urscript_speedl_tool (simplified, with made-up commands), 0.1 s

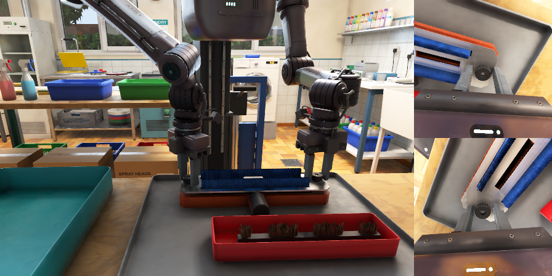R -46 302 612, 0 100 0, 64 -1 -77, 37. L 281 302 624, 0 100 0, 98 0 22, 38. Base. Camera 366, 0 31 95, 100 0 0

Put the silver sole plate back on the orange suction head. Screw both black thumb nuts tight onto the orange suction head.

right: speedl(in_tool([-0.002, -0.002, 0.003, 0.00, 0.00, 0.00]), a=5)
right: rq_move(248)
left: speedl(in_tool([0.000, 0.000, 0.000, 0.00, 0.00, 0.00]), a=5)
left: rq_move(254)
set_base([0.000, 0.000, 0.00])
